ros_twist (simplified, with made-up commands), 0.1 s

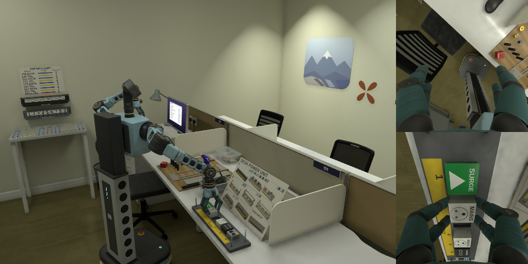R 105 -666 798, -4 -13 -99, 94 -34 1, 38, tips 19 -27 130, 19 28 131, -19 27 131, -19 -27 131. L 309 322 1127, 0 1 -100, 34 -94 -1, 112, tips 19 66 131, 19 -66 131, -19 -66 131, -19 66 131. Base. Camera -957 -1637 1672, 68 68 -28, 70 -71 -2

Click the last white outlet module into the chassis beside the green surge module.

right_twist: {linear: {x: 0.000, y: -0.001, z: -0.019}, angular: {x: 0.00, y: 0.00, z: 0.00}}
right_gripper: {position: 0.023}
right_thumb: {thumb_x: 0.000, thumb_y: 0.000, thumb_z: 0.000}
right_index: {index_x: 0.000, index_y: 0.000, index_z: 0.000}
right_middle: {middle_x: 0.000, middle_y: 0.000, middle_z: 0.000}
right_ring: {ring_x: 0.000, ring_y: 0.000, ring_z: 0.000}
left_twist: {linear: {x: 0.000, y: 0.004, z: -0.001}, angular: {x: 0.00, y: 0.00, z: 0.00}}
left_gripper: {position: 0.112}
left_thumb: {thumb_x: 0.000, thumb_y: 0.000, thumb_z: 0.000}
left_index: {index_x: 0.000, index_y: 0.000, index_z: 0.000}
left_middle: {middle_x: 0.000, middle_y: 0.000, middle_z: 0.000}
left_ring: {ring_x: 0.000, ring_y: 0.000, ring_z: 0.000}
cmd_vel: {linear: {x: 0.000, y: 0.000}, angular: {z: 0.00}}
